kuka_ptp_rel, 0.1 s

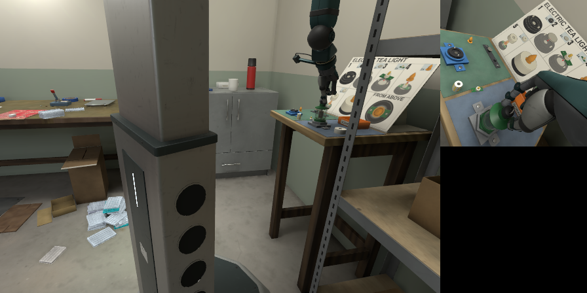R joints 2 76 101 -34 0, 565 1 903, 0 0 -100, 100 -3 0, 3, tips 1 33 124, 30 57 125, 6 45 78. Torso joints 936. Base. Camera -270 -431 1034, 58 73 -36, 79 -61 2

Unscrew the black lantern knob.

GRIP(12.4)
SET_thumb({thumb_x 5.1, thumb_y -2.0, thumb_z 0.2})
SET_index({index_x -5.4, index_y 1.5, index_z 0.0})
